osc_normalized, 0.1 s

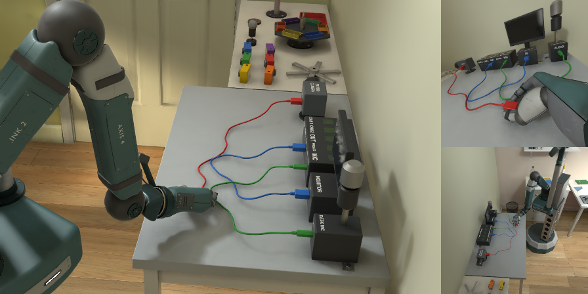R 162 509 12, -37 74 -56, 89 45 0, 12, tips 16 28 124, 16 66 125, 7 43 71. Base. Camera 781 -327 796, -48 70 -53, 82 58 3

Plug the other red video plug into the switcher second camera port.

[-0.003, 0.003, 0.002, -0.078, -0.041, 0.030, 0.81, 0.000, 0.000, 0.000, 0.000, 0.000, 0.000, 0.000, 0.000, 0.000, 0.000, 0.000, 0.000]
